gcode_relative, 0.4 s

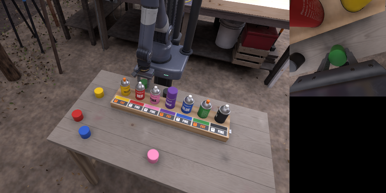R 278 -22 31, 0 0 -100, 1 -100 0, 48. Base. Camera 1019 262 820, -62 -23 -75, -37 93 2

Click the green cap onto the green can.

G91 G1 X3.9 Y15.2 Z73.2 A0.0 B0.0 C0.0 S45.0
